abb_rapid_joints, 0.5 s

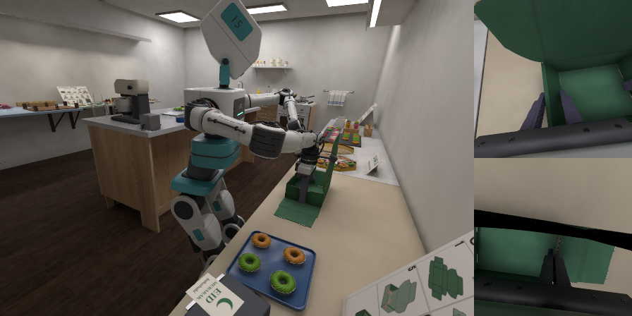R joints 85 33 -96 98 85 -82 81, 459 -131 836, 0 0 -100, -27 -96 0, 3. L joints 100 30 -117 112 59 -55 79, 512 71 859, 46 -17 -87, -29 -96 3, 36. Torso joints 339. Base. Camera 374 -955 1290, -22 91 -34, 97 25 4
T_ROB_R: MoveAbsJ [85.4,33.1,-96.5,98.3,84.8,-81.6,81.3], vmax, fine, tool0;
T_ROB_R: g_MoveTo 2.9;
T_ROB_L: MoveAbsJ [100.2,30.0,-117.1,111.6,59.3,-54.8,78.8], vmax, fine, tool0;
T_ROB_L: g_MoveTo 36.4;
Set_torso [339.0];
Set_base [0.0,0.0,0.0];

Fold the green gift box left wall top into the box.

T_ROB_R: MoveAbsJ [84.8,33.1,-96.8,98.0,84.4,-81.1,81.3], vmax, fine, tool0;
T_ROB_R: g_MoveTo 0.0;
T_ROB_L: MoveAbsJ [94.5,26.7,-120.3,117.6,33.7,-68.9,99.0], vmax, fine, tool0;
T_ROB_L: g_MoveTo 0.4;
